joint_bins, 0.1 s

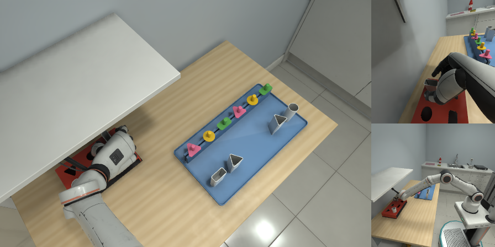R joints 5 55 69 124 -56 1, 881 -242 93, 67 -20 -71, -30 -95 -1, 36, tips 21 26 177, 21 106 179, 9 62 105, -14 57 94, -31 55 84. Torso joints 504. Base. Camera 464 -120 839, 26 -37 -89, -84 -55 -2

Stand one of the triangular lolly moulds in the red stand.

129 118 139 124 132 129 67 128 128 128 128 128 128 128 128 128 128 128 128 128 128 128 128 128 128 128
